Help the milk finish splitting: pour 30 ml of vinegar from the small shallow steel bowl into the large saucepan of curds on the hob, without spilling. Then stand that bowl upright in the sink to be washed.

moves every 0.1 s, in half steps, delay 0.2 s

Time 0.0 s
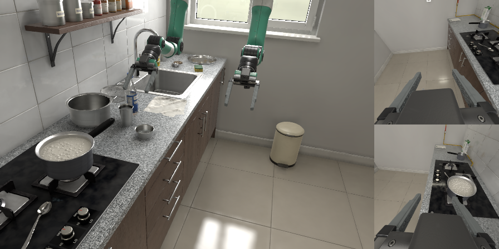C528 R454602505475554419404500529080e486582612 L550602476476554419404500529080e582582583

hold
R507510511
R517526528
R529550551504500502500
R539568571508500503500
R543582583511498505500
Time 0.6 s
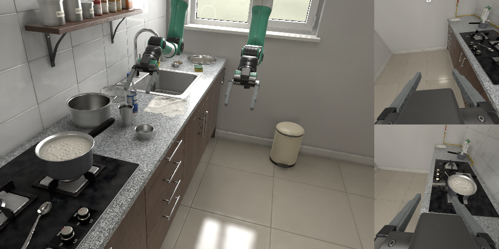C528 R455604507476554419404500529080e487583613 L550602476476554419404500529080e582582583

R547592590513498507500
R546596592517498510500
R545600589519498510500
R543602589523496513500
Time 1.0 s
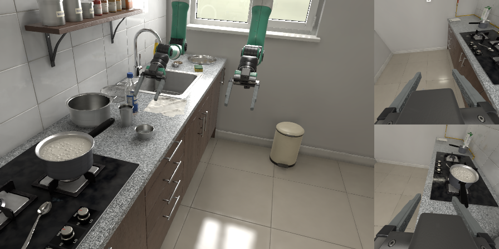C528 R463619522474558423404494528080e492586629 L550602476476554419404500529080e582582583

R539606587525496513500
R535610584529496515500
R528614579533496516500
R519606566533496516500
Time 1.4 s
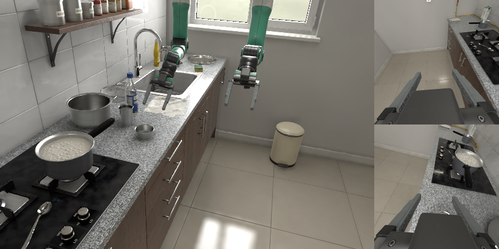C528 R469633535471565430404485525080e494586637 L550602476476554419404500529080e582582583

R507592547531496515500
R501566528523498513500
R499538512515498508500
hold
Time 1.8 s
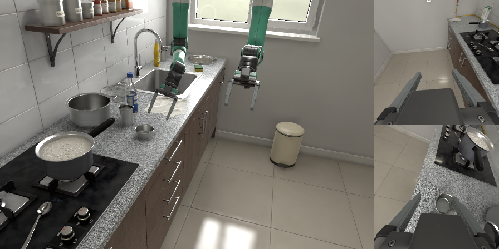C528 R472651545466574442406472519080e494586639 L550602476476554419404500529080e582582583

hold
R500500500
hold
R498502500500500500475
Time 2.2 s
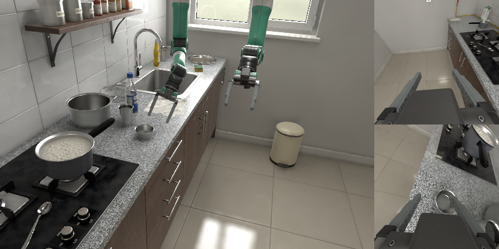C528 R472653546465575444406470518080e493586638 L550602476476554419404500529080e582582583

R492516497
R483534492500500498460
R475552489498500498463
R471566489
R473568489
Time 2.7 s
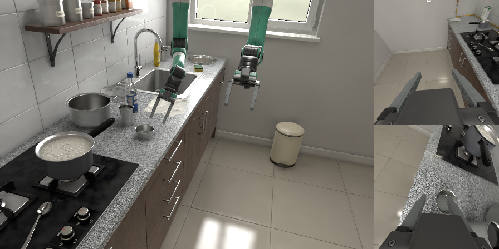C528 R470658545465575444406470518038e494586635 L550602476476554419404500529080e582582583

R477562491
R483548494
R488534499
R494520499
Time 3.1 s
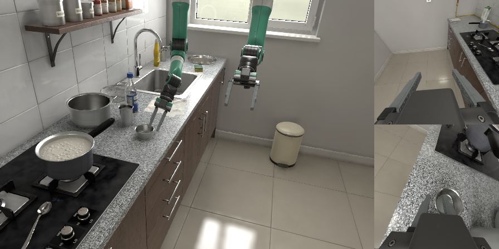C528 R466667543466575443406471518030e493586629 L550602476476554419404500529080e582582583

hold
hold
R500502500500500500470
hold
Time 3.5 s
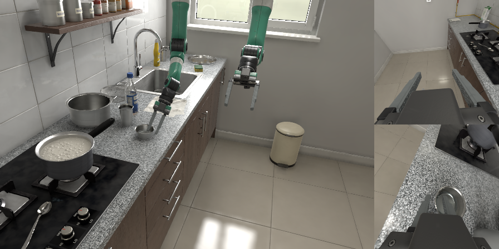C528 R465670543466575443406471518030e492586626 L550602476476554419404500529080e582582583

hold
hold
R498500500
hold
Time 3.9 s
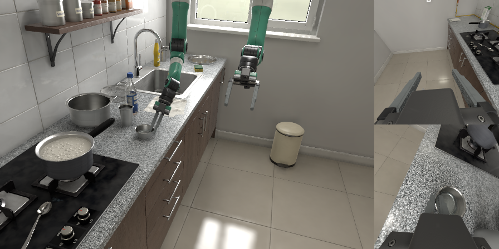C528 R465670543466575443406471518005e492586625 L550602476476554419404500529080e582582583

hold
hold
R500498500
R500488496
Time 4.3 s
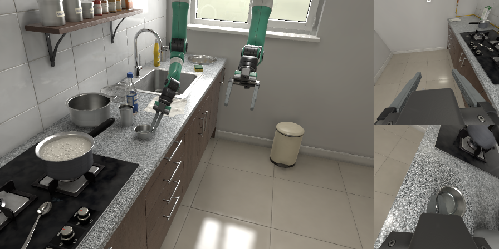C528 R465670543466575443406471518004e492586625 L550602476476554419404500529080e582582583

R499472490
R493450471
R490434447
R483426420
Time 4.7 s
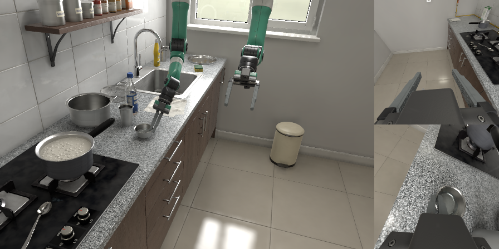C528 R465668542466575444406471518004e492586626 L550602476476554419404500529080e582582583

R481424399500498500500
R478426389
R476426385500496502500
R476426383500496502500
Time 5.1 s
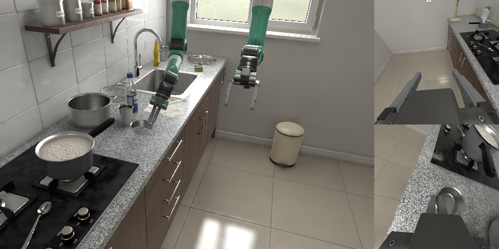C528 R462655528466575444406471517004e491584618 L550602476476554419404500529080e582582583

R476424385
R478422387500498500500
R478420389500498500500
R479416393
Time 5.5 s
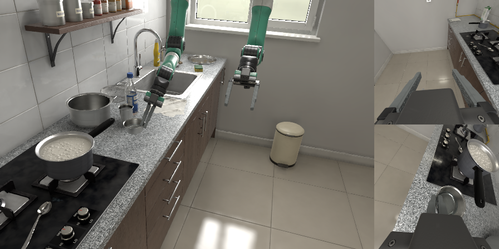C528 R458645511467575443406470516004e489580605 L550602476476554419404500529080e582582583

R479414399
R483424418
R487438436
R494462463
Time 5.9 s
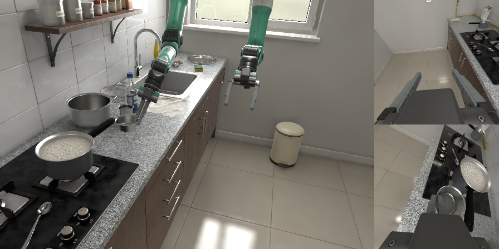C528 R454630492467575443406470515004e485567585 L550602476476554419404500529080e582582583

R496480481
hold
hold
hold
